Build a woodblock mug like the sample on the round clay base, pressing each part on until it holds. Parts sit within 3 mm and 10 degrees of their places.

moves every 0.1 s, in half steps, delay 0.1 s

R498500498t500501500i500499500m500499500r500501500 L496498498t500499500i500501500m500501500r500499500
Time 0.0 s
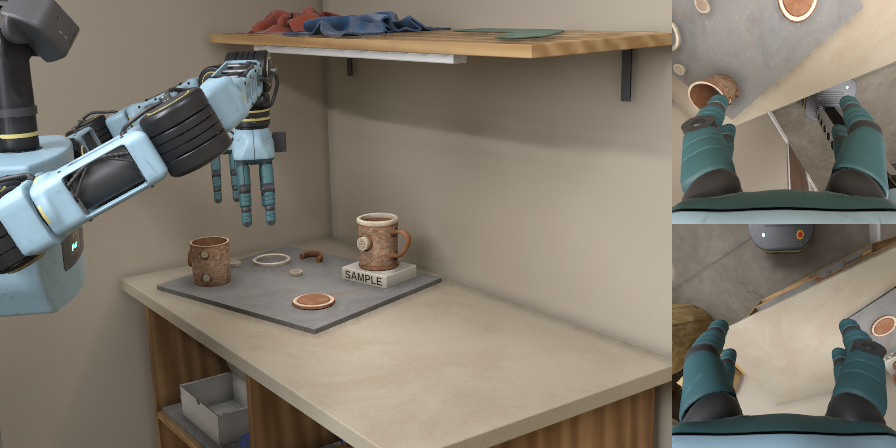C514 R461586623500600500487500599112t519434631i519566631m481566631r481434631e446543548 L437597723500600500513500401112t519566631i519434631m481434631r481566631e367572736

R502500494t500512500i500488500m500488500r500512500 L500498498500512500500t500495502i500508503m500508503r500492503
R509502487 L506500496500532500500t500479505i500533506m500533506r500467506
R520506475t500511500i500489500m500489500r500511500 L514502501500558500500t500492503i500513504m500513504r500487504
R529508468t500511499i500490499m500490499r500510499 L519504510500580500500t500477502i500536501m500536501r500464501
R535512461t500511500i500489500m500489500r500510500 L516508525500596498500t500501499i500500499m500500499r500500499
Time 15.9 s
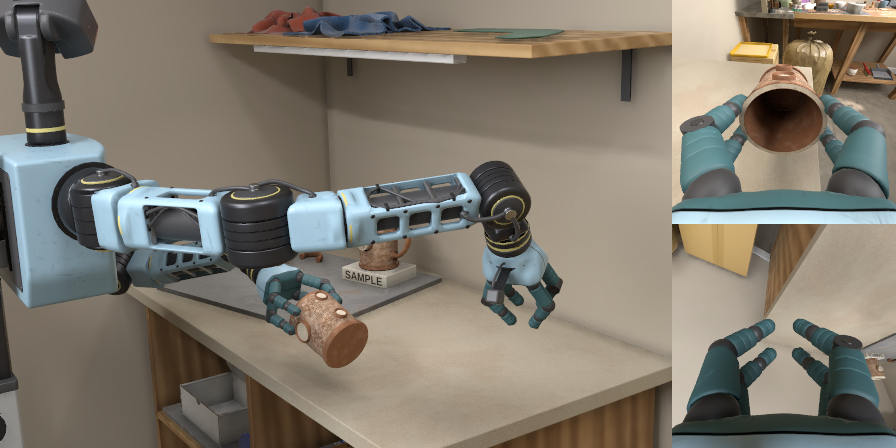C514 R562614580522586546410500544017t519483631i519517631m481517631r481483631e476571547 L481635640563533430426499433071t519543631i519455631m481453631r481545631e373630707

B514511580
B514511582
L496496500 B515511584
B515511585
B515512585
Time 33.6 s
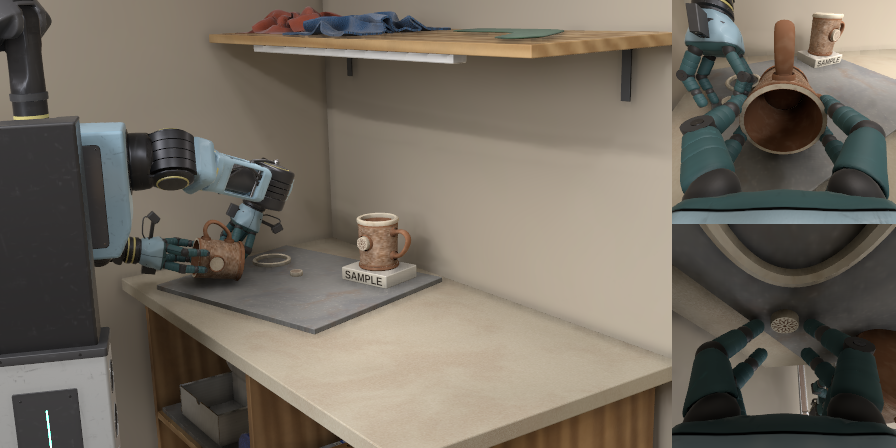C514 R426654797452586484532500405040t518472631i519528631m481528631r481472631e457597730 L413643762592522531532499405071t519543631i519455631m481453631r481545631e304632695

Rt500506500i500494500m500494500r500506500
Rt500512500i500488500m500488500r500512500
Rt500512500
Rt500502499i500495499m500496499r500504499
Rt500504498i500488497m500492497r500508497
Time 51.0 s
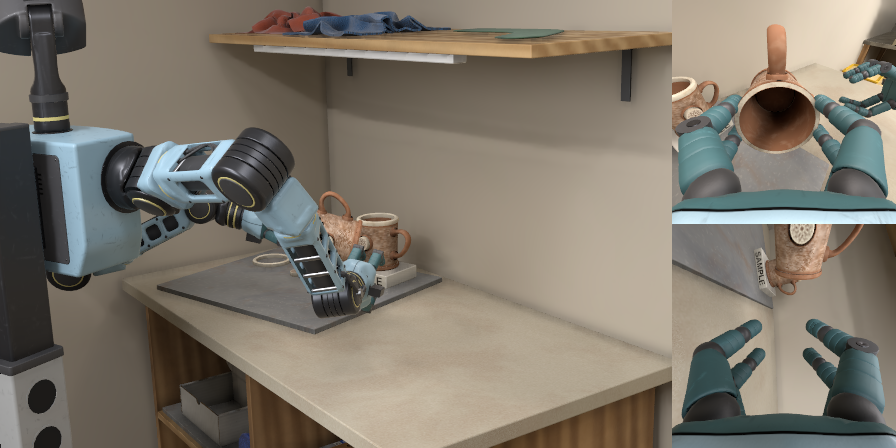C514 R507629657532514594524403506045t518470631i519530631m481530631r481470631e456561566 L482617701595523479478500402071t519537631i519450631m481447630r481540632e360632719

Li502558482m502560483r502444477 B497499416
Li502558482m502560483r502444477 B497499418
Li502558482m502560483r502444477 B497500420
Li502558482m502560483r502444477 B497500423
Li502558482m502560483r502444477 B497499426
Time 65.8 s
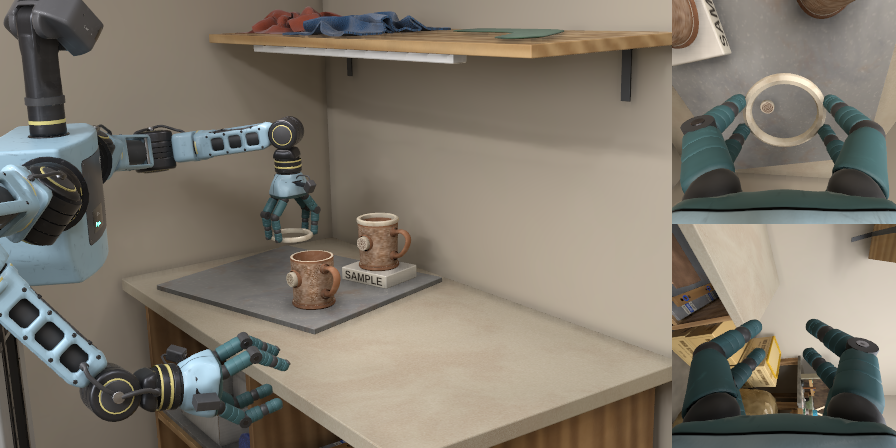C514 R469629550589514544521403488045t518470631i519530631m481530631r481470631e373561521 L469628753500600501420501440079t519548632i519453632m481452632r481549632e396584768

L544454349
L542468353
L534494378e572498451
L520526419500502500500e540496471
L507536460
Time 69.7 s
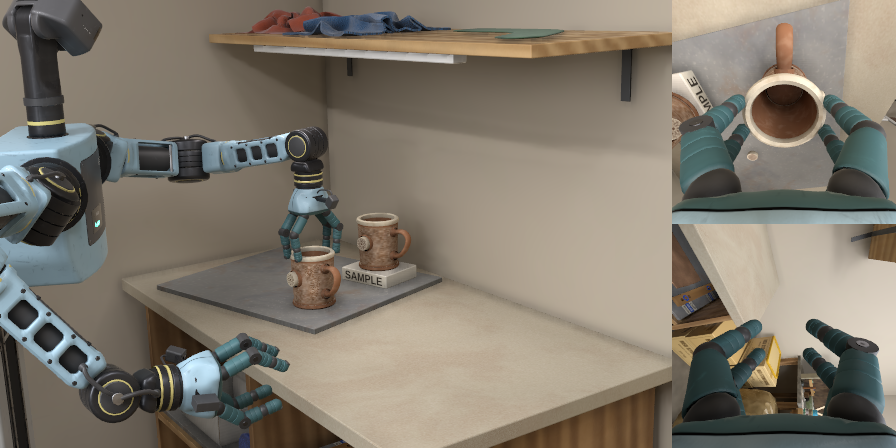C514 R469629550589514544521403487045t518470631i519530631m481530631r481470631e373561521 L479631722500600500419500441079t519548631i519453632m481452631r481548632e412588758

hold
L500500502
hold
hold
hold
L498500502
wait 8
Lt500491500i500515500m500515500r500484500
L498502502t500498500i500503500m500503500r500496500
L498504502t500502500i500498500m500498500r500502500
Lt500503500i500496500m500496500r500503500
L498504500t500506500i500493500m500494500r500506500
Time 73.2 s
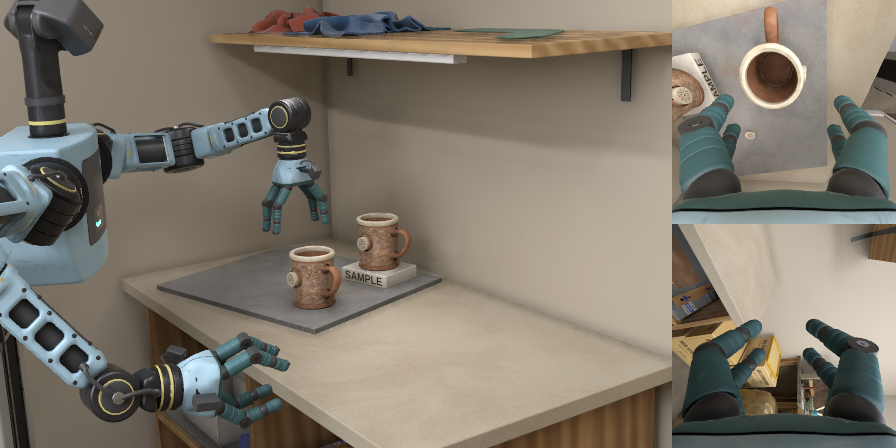C514 R469629550589514544521403487045t518470631i519530631m481530631r481470631e373561521 L469615725501600500419501441104t519560631i519440631m481440631r481561631e405581764

hold
hold
hold
hold
hold
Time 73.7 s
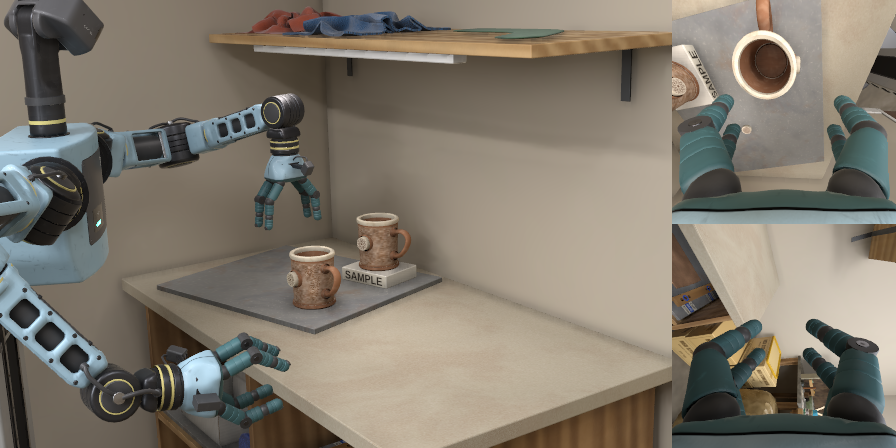C514 R469629550589514544521403487045t518470631i519530631m481530631r481470631e373561521 L467614726500600500419500441104t519560631i519440631m481440631r481561631e404580764

hold
hold
hold
hold
hold
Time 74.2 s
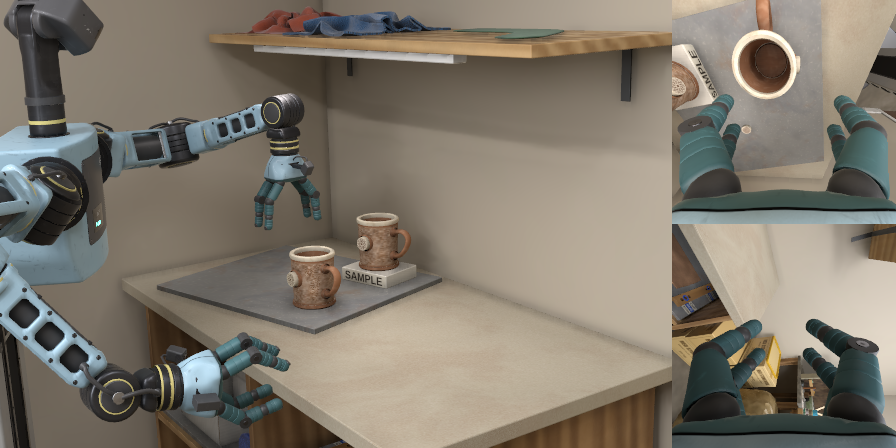C514 R469629550589514544521403488045t518470631i519530631m481530631r481470631e373561521 L467614726500600500419500441104t519560631i519440631m481440631r481561631e404580764

done
